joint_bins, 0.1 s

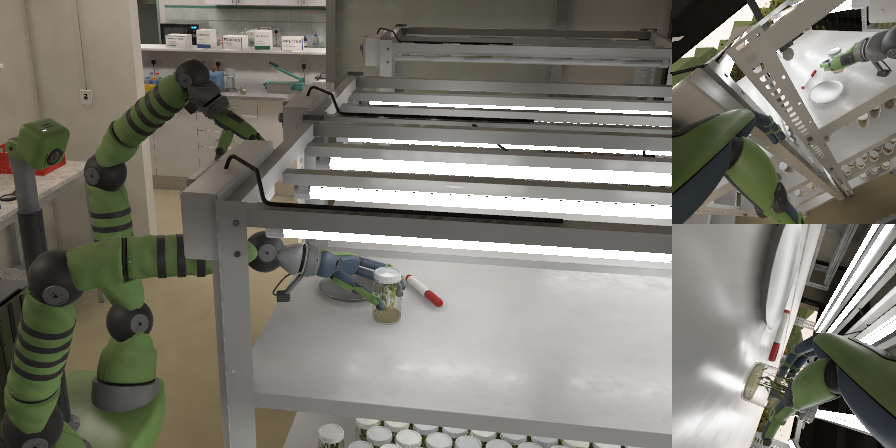R joints -31 18 -10 83 -34 13 -60, 781 -128 54, 89 -32 -32, 34 94 0, 66, tips 15 -4 144, 23 78 144, 6 76 144. L joints -130 18 -113 65 -11 91 10, 395 197 174, 0 0 -100, -100 0 0, 118, tips 15 27 141, 23 -110 144, 6 -110 144. Torso joints 580. Camera 916 -1443 688, -17 92 -35, 98 18 0

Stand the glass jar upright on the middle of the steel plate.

128 128 128 128 128 128 128 102 128 133 129 128 125 127 128 126 128 128 128 128 128 128 128 128 255 128 128 128 128 128 128 128 128 128 128
